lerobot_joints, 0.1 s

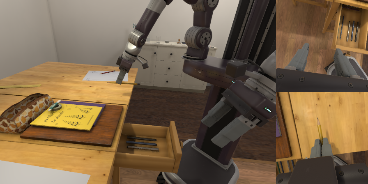R joints 22 2 60 88 -38 13 58, 422 -368 214, 26 -26 -93, -69 -72 1, 7. L joints 4 11 38 98 63 25 76, 490 132 267, 35 -35 -87, -70 -71 0, 60. Torso joints 623. Camera 821 219 492, -61 -67 -43, -76 65 6
{"right_j1.pos": 21.9, "right_j2.pos": 1.6, "right_j3.pos": 60.2, "right_j4.pos": 87.8, "right_j5.pos": -38.0, "right_j6.pos": 13.5, "right_j7.pos": 57.7, "right_grip.pos": 7, "left_j1.pos": 3.6, "left_j2.pos": 11.5, "left_j3.pos": 37.6, "left_j4.pos": 98.1, "left_j5.pos": 62.6, "left_j6.pos": 24.8, "left_j7.pos": 75.7, "left_grip.pos": 63, "t1.pos": 622.9}

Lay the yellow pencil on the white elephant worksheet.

{"right_j1.pos": 32.2, "right_j2.pos": 9.0, "right_j3.pos": 50.7, "right_j4.pos": 92.2, "right_j5.pos": -33.9, "right_j6.pos": 8.8, "right_j7.pos": 44.1, "right_grip.pos": 0, "left_j1.pos": 3.6, "left_j2.pos": 11.5, "left_j3.pos": 37.5, "left_j4.pos": 98.1, "left_j5.pos": 62.6, "left_j6.pos": 24.7, "left_j7.pos": 75.8, "left_grip.pos": 63, "t1.pos": 623.0}
